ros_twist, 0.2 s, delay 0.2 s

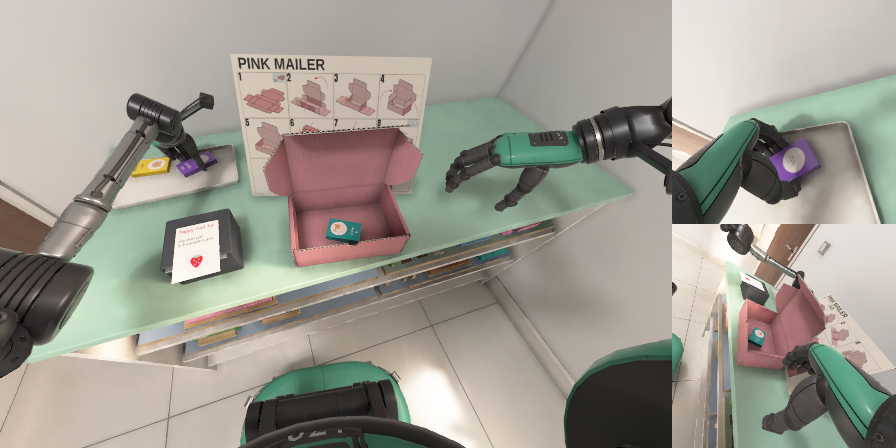R 414 -310 151, 8 15 -99, 46 87 17, 81, tips 16 -1 125, 21 95 125, 4 94 126, -13 95 122, -28 96 107. L 733 294 20, 9 -8 -99, -80 -60 -2, 47, tips 15 -14 125, 21 -76 125, 4 -77 125, -12 -76 122, -28 -91 109. Base. Head -8 42. Camera 175 -12 442, 57 -10 -81, -14 -99 3

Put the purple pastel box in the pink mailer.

right_twist: {linear: {x: 0.000, y: 0.000, z: 0.000}, angular: {x: 0.00, y: 0.00, z: 0.00}}
right_gripper: {position: 0.080}
right_thumb: {thumb_x: 0.000, thumb_y: 0.000, thumb_z: 0.000}
right_index: {index_x: 0.000, index_y: 0.000, index_z: 0.000}
right_middle: {middle_x: 0.000, middle_y: 0.000, middle_z: 0.000}
right_ring: {ring_x: 0.000, ring_y: 0.000, ring_z: 0.000}
right_little: {little_x: 0.000, little_y: 0.000, little_z: 0.000}
left_twist: {linear: {x: -0.010, y: -0.006, z: 0.122}, angular: {x: 0.00, y: 0.00, z: 0.00}}
left_gripper: {position: 0.030}
left_thumb: {thumb_x: 0.000, thumb_y: 0.000, thumb_z: 0.000}
left_index: {index_x: 0.000, index_y: 0.006, index_z: -0.001}
left_middle: {middle_x: 0.000, middle_y: 0.006, middle_z: -0.001}
left_ring: {ring_x: 0.000, ring_y: 0.007, ring_z: -0.004}
left_little: {little_x: 0.001, little_y: 0.007, little_z: 0.003}
cmd_vel: {linear: {x: 0.000, y: 0.000}, angular: {z: 0.00}}
head: {pan: 0.00, tilt: 0.00}
